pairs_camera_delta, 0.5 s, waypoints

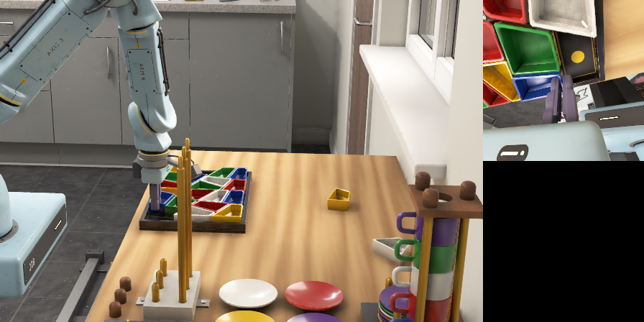R -181 89 1696, 0 94 34, -18 34 -92, 4. Base. Camera 678, 1 -95 -33

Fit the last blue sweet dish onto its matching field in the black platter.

position x=+0 y=+4 z=+1 rotation rx=+0.1 ry=+0.0 rz=-0.1 grip=+10
